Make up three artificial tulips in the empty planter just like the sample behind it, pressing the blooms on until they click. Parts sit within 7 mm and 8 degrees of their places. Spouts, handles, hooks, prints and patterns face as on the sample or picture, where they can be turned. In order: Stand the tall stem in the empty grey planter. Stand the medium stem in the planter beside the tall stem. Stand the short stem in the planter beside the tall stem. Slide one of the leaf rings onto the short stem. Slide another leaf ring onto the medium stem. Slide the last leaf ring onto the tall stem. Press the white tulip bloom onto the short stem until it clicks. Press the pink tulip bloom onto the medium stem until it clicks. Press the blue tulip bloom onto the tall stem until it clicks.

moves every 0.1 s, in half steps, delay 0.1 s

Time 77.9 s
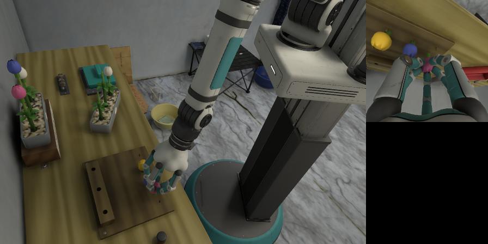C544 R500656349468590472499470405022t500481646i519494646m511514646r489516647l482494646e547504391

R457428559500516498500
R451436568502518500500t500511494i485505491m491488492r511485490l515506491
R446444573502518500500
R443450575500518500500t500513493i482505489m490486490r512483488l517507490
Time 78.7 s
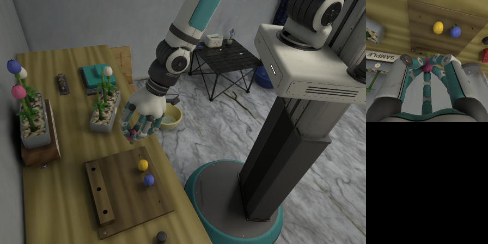C544 R476630379462591482473470409021t500481646i519494646m511514646r489516646l482494646e549486415

R440466584502520500500
R440468584502520500500
R440470584500520500500t500511494i485505492m491488492r510484490l515506492
R438474582500518500500i486504492r509485490l514506492
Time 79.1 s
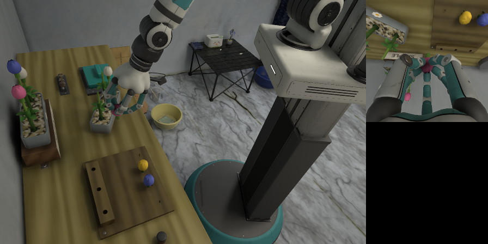C544 R465624394461591487461471413021t500481646i519494646m511514646r489516646l482494646e547485422

R438478580500518500500m492489492
R443480579500516500500
R453486569500514500500
R464492554502512500500
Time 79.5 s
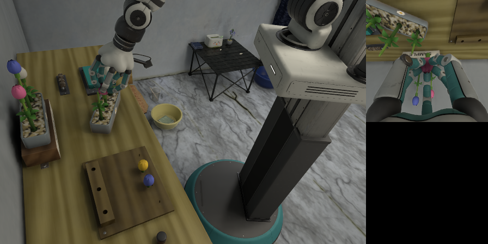C544 R450619414460591493448471420021t500481646i519493646m511514646r489515646l482494646e543487431

R475498534
R488502518500504500500
R499502508
hold
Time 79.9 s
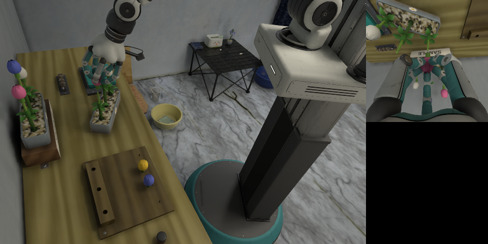C544 R445619420460592495444471422022t500481646i519493646m512515646r489516646l482494646e541489432

hold
R500498502503500496500
R497500504504500491500i487504493m490488492r509484491l515505492
R495504503504500489500
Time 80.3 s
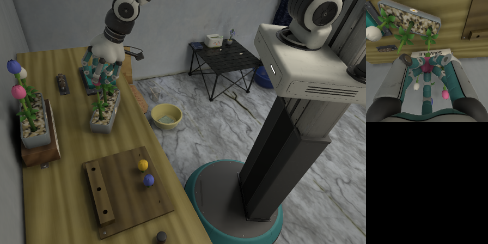C544 R445619420462592496443474422023t500480646i519493646m512515646r489516646l481494646e541489432

R497506504504500491500
R502506502
R504506501500500498500
R504510501
